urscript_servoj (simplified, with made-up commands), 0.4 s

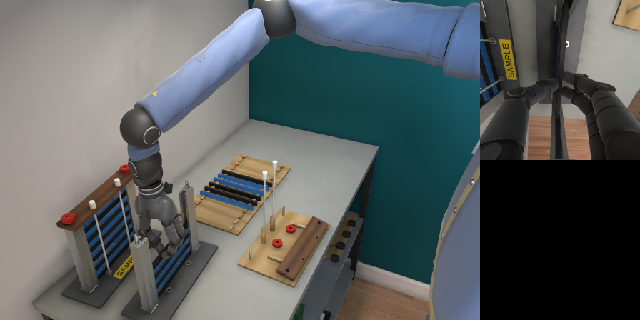R joints 94 12 -119 84 -64 10 -24, 797 7 138, -6 -1 -100, -99 -10 6, 3, tips 0 -13 176, 15 12 178, -15 12 178. Torso joints 866. Base. Camera 218 637 907, 41 -75 -52, -88 -47 -2
servoj([1.6421, 0.2136, -2.0821, 1.4658, -1.1131, 0.1699, -0.4136])
rq_move(250)
set_thumb([0.000, -0.013, 0.176])
set_index([0.015, 0.012, 0.178])
set_middle([-0.015, 0.012, 0.178])
set_torso([0.866])
set_base([0.000, 0.000, 0.0000])

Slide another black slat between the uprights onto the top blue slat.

rq_move(235)
set_thumb([0.000, -0.019, 0.177])
set_index([0.015, 0.017, 0.178])
set_middle([-0.015, 0.017, 0.178])
set_base([0.000, 0.000, 0.0001])
